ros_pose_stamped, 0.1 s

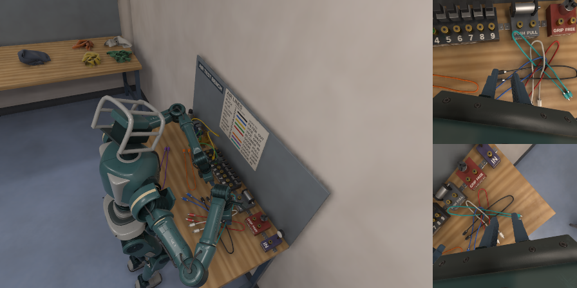R 336 -381 288, 26 -16 -95, -54 -84 0, 27. L 419 -107 185, 37 -13 -92, -34 -94 0, 27. Base. Camera -129 -795 1344, 43 56 -70, 86 -50 13
right_pose: {position: {x: 0.3365, y: -0.3808, z: 0.2877}, orientation: {x: 0.949, y: -0.275, z: 0.147, w: 0.043}}
right_gripper: {position: 0.0268}
left_pose: {position: {x: 0.4195, y: -0.1073, z: 0.1845}, orientation: {x: 0.966, y: -0.167, z: 0.195, w: 0.033}}
left_gripper: {position: 0.0268}
base: {forward: 0.0000, left: 0.0000, turn_left: 0.000}

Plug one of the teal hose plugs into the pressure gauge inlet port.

right_pose: {position: {x: 0.3365, y: -0.3803, z: 0.2879}, orientation: {x: 0.949, y: -0.275, z: 0.147, w: 0.043}}
left_pose: {position: {x: 0.4195, y: -0.1068, z: 0.1845}, orientation: {x: 0.966, y: -0.167, z: 0.195, w: 0.033}}
base: {forward: -0.0009, left: -0.0312, turn_left: 0.000}
